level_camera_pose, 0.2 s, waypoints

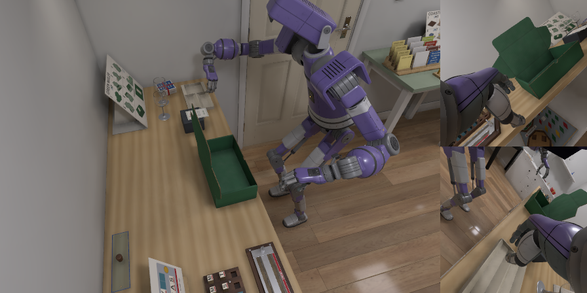R -79 913 1377, -24 97 -5, 40 5 -91, 26, tips 15 26 124, 21 67 125, 4 67 125, -12 67 122. L 255 877 642, -42 91 2, 91 42 -3, 65, tips 15 -7 124, 21 -87 125, 4 -87 126, -13 -88 122. Base. Camera 1820, -2 71 70, 100 2 0
R480728594476597495540505409026t500500500i500500500m500500500r500500500 L564719411458591502591542497065t500500500i500500500m500500500r500500500 B500500500

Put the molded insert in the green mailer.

R480728594477597495540505409026 B506469502
